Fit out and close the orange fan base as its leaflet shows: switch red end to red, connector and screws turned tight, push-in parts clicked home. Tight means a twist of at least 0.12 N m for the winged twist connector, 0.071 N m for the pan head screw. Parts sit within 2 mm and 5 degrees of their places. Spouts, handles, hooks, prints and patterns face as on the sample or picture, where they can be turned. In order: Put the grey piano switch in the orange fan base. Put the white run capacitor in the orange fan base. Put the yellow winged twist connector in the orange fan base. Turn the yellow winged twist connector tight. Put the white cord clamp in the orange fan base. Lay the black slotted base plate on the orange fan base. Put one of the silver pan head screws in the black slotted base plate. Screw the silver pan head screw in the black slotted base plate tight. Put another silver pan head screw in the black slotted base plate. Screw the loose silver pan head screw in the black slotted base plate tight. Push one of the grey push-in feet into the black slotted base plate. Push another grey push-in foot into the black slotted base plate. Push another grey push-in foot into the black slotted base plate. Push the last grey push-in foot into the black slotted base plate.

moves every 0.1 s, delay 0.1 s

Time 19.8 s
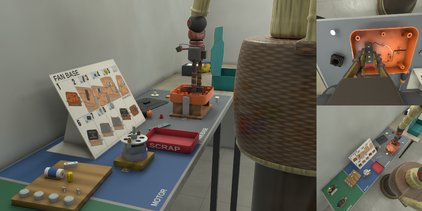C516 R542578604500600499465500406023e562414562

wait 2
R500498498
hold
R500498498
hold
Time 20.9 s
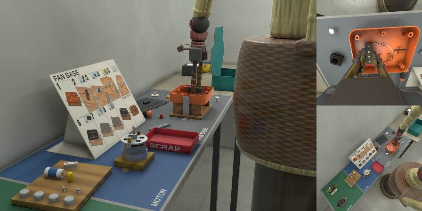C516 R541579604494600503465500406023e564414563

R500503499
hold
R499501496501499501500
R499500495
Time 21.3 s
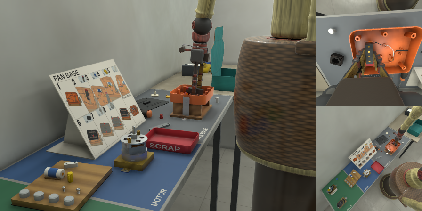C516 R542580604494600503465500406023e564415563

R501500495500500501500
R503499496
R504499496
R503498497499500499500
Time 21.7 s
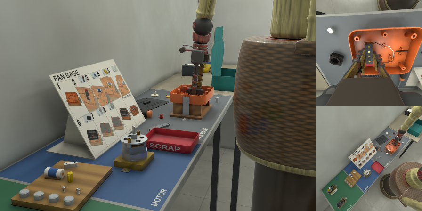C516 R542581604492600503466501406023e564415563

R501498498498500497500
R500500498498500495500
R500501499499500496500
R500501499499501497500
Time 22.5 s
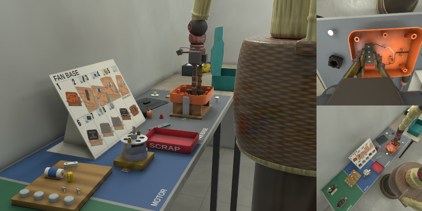C516 R542583604500600500465500406023e561417564

R500500499
hold
hold
R500502499
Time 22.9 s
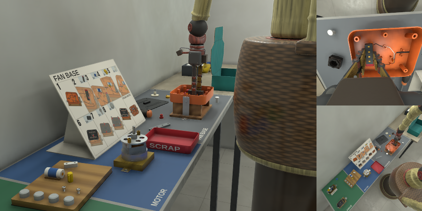C516 R542583604500600500465500406023e561418564

R500505499
R499509499
R499513498500499499500
R500516498
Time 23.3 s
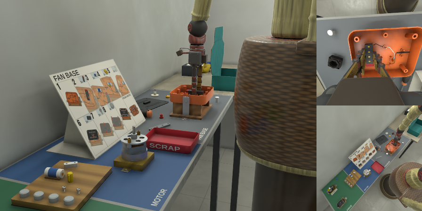C516 R542583604500600500465500406023e560419565

R500518498
hold
R500517498
hold
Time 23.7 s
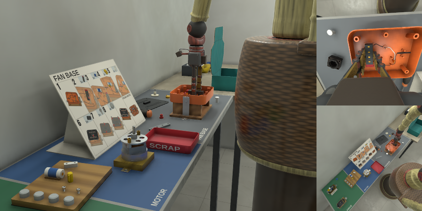C516 R542584604501600500466500406023e560420565

hold
R500507498500500500514
R500501498
R500499498
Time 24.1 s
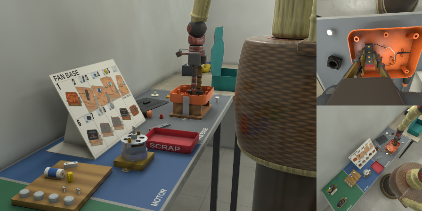C516 R542584604501600500465500406023e560419565

hold
hold
hold
R501496499
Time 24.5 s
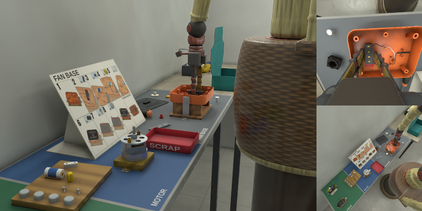C516 R541584604501600500466500406036e560419565

R501492499
R500487500
R500483499
R500485499
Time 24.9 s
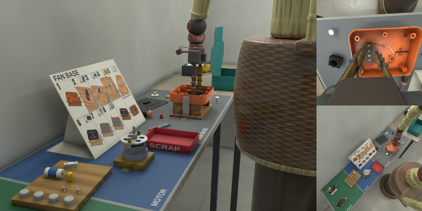C516 R541580604501600500466500406037e561415563

R500489499
hold
hold
R500498499
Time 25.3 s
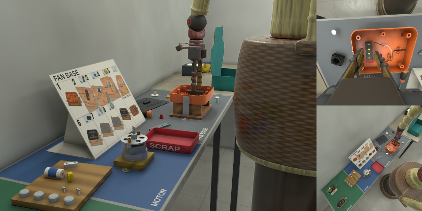C516 R541577604501600500466500406037e561414562

hold
R500498498500500501500
hold
R501498499500500500463
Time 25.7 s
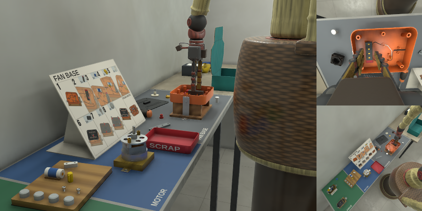C516 R541577604500600499466499406037e562413562

hold
hold
R500499498
hold
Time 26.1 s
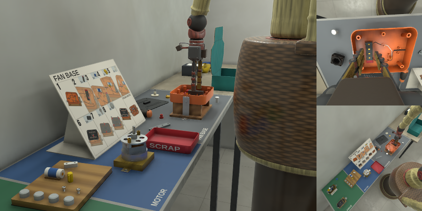C516 R541577604500600499466500406031e562413562

hold
hold
hold
hold
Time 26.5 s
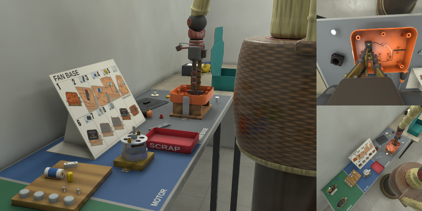C516 R541577604500600499466500406000e562414562

hold
R500500499
R500503499
R500506499
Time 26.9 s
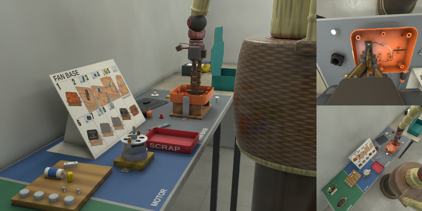C516 R541578604500600499466500406000e561414563

R501508499
R501509498
R501514498
R501518498
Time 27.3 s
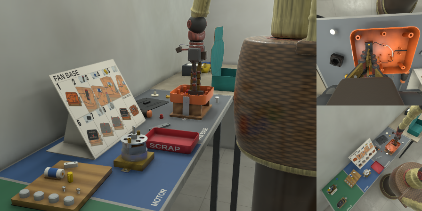C516 R541579604500600500466500406000e561416563

R501521498
R501522498
R501523498
hold
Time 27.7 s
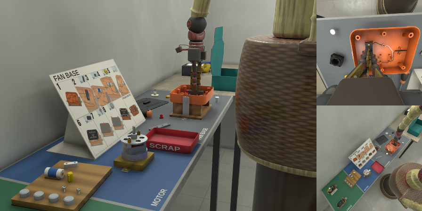C516 R541579604501600500466500406000e561417564

hold
R501519498499500500524
R501514498
R501505498
R501496498
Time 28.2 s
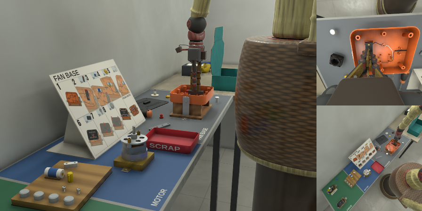C516 R541579604501600499466499406002e561416563

R501491498
R501488497
hold
R502494497
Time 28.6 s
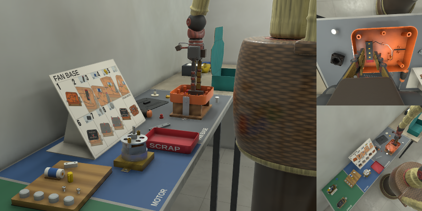C516 R541576604501600499466499406030e562413562

hold
hold
hold
hold
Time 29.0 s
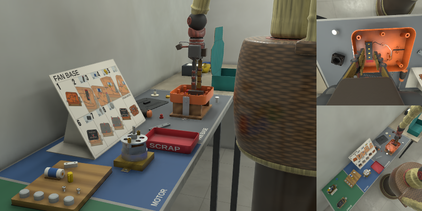C516 R541576604501600499466499406030e562413562

R500493498
R500486498
R500477498
R498471495500499500500
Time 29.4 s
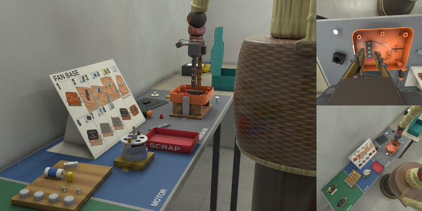C516 R541571604501600499466499406030e563409560

R491470485500495500500
R484476473500492500500
R476485461500489500500
R471493455500486500500
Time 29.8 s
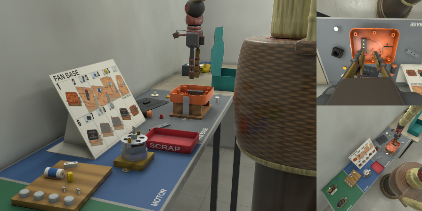C516 R535562594500600500476500403030e560400551

R470497452500486500500
R470498452500487500500
R470499452499487501500
R470499452499487501500
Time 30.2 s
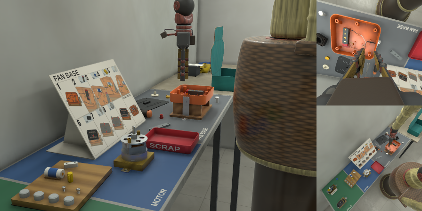C516 R523561574501600500496500400030e551397540

R470498452499488501500
R469499451499488500500
R470499451499487500500
R470499452499487501500
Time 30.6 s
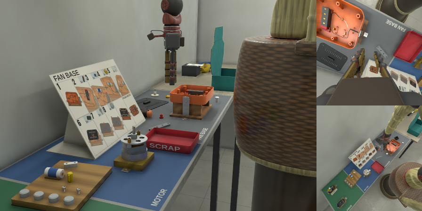C516 R510561554501600500514500401030e542395528

R470498452499488501500
R470499452499488501500
R469499453499487501500
R469499453499487501500
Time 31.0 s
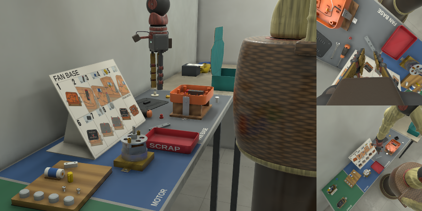C516 R498561534501600500532500405030e534395514

R469499453499487501500
R470499453499487501500
R470498453499488501500
R470498453499488501500
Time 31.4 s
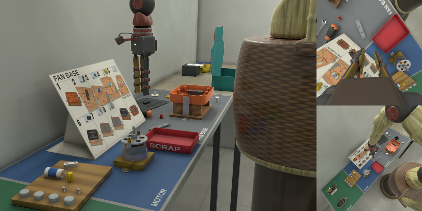C516 R485561513501600500549500413030e527396501

R469498453499488501500
R470499453499487500500
R470498453499487500500
R470498453499488501500
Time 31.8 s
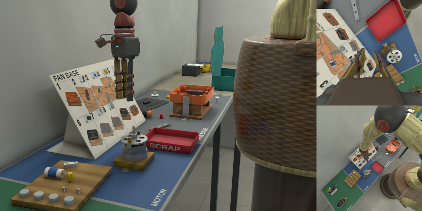C516 R472561493501600501564500423030e521399488

R470498453499488501500
R470498453499487501500
R470498453499487501500
R470498453499488501500
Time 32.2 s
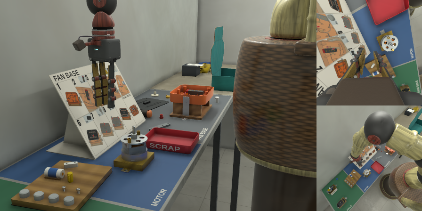C516 R460561473501600501577500437030e517403475

R470498454499488500500
R471499454499487500500
R470501454499487501500
R472504454499487501500
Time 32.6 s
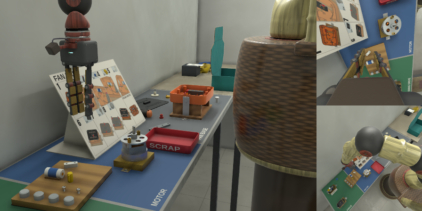C516 R447562453501600500588499452030e512410464

R475512458499487501500
R478520464499487501500
R483525474499489501500
R488525482499491501500
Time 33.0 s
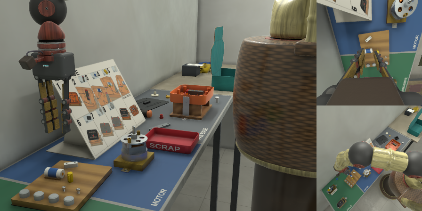C516 R437570437501600500595499469030e506422455

R494520489499494501500
R498512495500496501500
R500504499
R501500500
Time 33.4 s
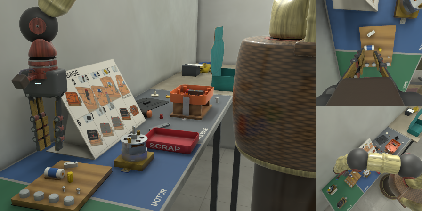C516 R435577434501600500597499475030e504428453

hold
hold
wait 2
R502498502
Re495502500
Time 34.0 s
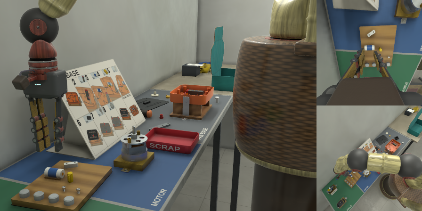C516 R435577434500600500597500475030e504428453

hold
hold
hold
R502502501500500500522
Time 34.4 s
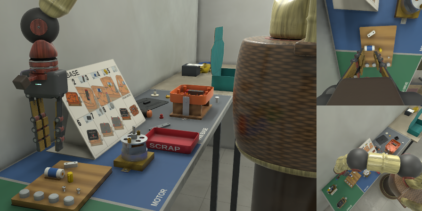C516 R435577434500600500597500475030e503428453

R502506501
R503509501
R502510500
R502511500
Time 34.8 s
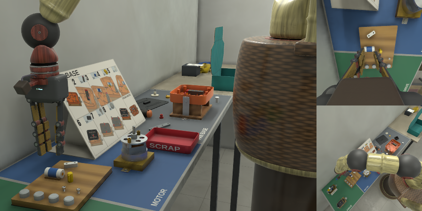C516 R435581434501600500597499475032e502431453

R502511500
R502511501
R502511501
R503512501
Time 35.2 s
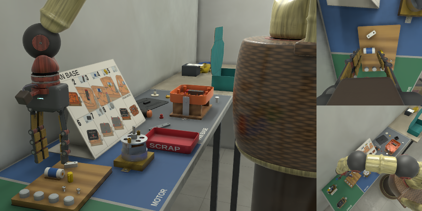C516 R436586434501600500597500475052e501435452

R502512500
R501510500
R501507500499500501500
R502504501
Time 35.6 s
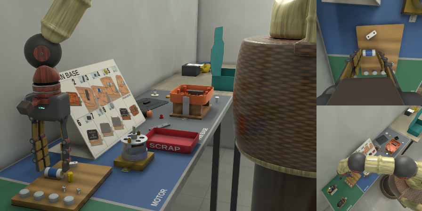C516 R436591434500600500597500475052e500439452

R502500501
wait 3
R501498500500500500487
hold
hold
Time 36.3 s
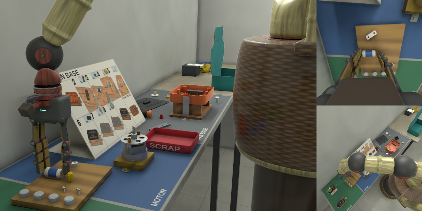C516 R436592434500600499597500475052e500440452

hold
hold
hold
hold
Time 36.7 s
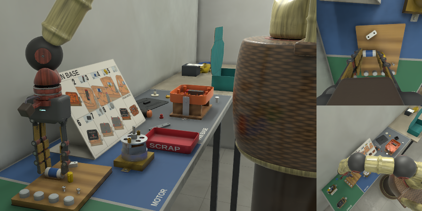C516 R436592434500600499597500475045e500440452

hold
R502497501500500500490
R502493501
R502487501
R502477502500499500500
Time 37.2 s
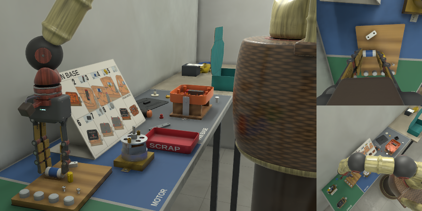C516 R436591434500600499597500475045e500438452

R504468505500497500500
R507458510500494500500
R511452515500491500500
R512448518500490500500
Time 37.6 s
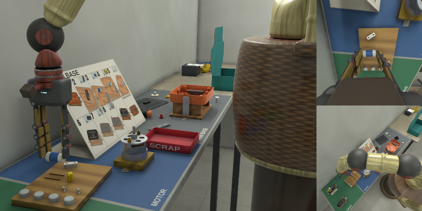C516 R438577437500600499598500481045e505423456

R513448520501489499500
R516452525501488499500
R520458530501488499500
R524468537500488499500
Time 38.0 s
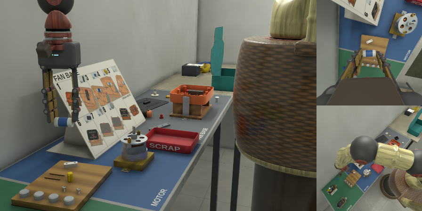C516 R443557446499600499600501498045e514406463

R527477543500488499500
R530488547501488499500
R531495548501489499500
R531499547501490500500
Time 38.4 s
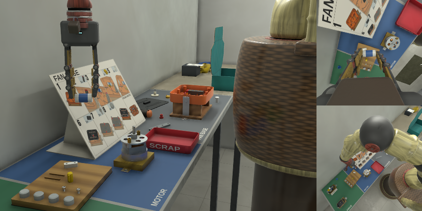C516 R454549465500600499599500515045e521397473

R530499547501490500500
R531499548501489500500
R531498548501489499500
R531498548501490499500
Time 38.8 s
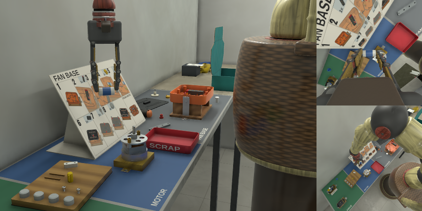C516 R466549485500600499595501530045e527392485

R530499547501490500500
R531499547501490500500
R531499547501490500500
R530498548501490499500
